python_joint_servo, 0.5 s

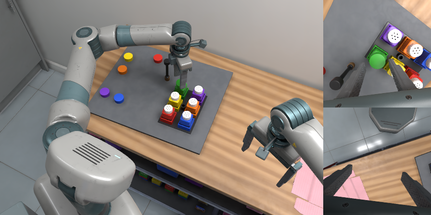R joints 112 32 -90 112 -68 94 -99, 510 -115 1098, 0 0 -100, 0 100 0, 128. L joints 81 58 -77 99 86 -96 -157, 606 391 918, 0 0 -100, -31 -95 0, 60. Torso joints 663. Base. Camera 68 -253 1958, 31 46 -83, 81 -59 -2
right.servo_j([1.962, 0.565, -1.568, 1.960, -1.186, 1.641, -1.732])
right.gripper.move(0.128)
left.servo_j([1.420, 1.006, -1.350, 1.728, 1.502, -1.669, -2.749])
left.gripper.move(0.060)
torso.move(0.663)
base.move(0.000, 0.000, 0.000)

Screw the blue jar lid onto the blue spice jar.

right.servo_j([1.960, 0.566, -1.569, 1.961, -1.188, 1.639, -1.732])
left.servo_j([1.400, 1.322, -1.327, 2.017, 1.563, -1.658, -1.992])
torso.move(0.664)
